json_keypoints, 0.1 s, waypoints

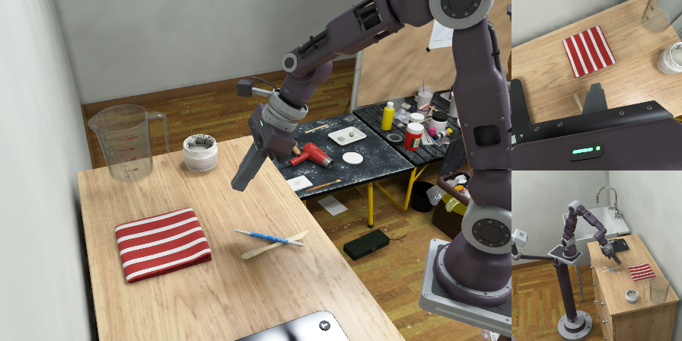R 538 12 117, 41 26 -87, 58 -81 3, 0. Camera 238 624 641, 32 -74 -59, -92 -39 -1
{"arm": {"points": [488.3, -19.3, 221.5, 531.8, 20.0, 116.4, 543.4, 3.8, 117.0]}}

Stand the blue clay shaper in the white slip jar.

{"arm": {"points": [484.1, -11.5, 218.4, 523.2, 27.2, 110.6, 538.7, 1.5, 111.2]}}
